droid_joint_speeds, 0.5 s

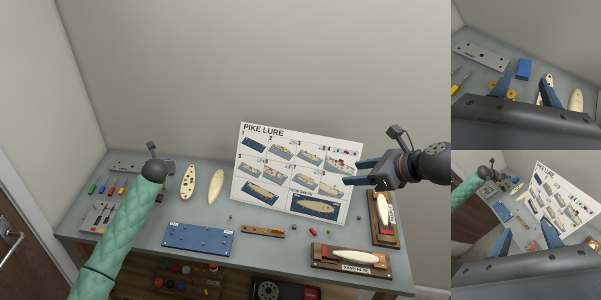R joints 140 27 -136 136 29 -16 -81, 587 61 1245, 38 66 -64, 87 -49 0, 60. L joints 6 54 0 101 -149 55 31, 797 679 964, 76 22 -62, 28 -96 0, 57. Torso joints 781. Base. Camera -59 242 1879, 72 16 -68, 20 -98 -3

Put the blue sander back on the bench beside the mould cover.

[0.00, 0.00, 0.00, 0.00, 0.00, 0.00, 0.00, 0.46, -0.06, 0.02, 0.05, 0.07, 0.00, 0.02, 0.03, 0.49, 0.000, 0.000, 0.000, 0.000]
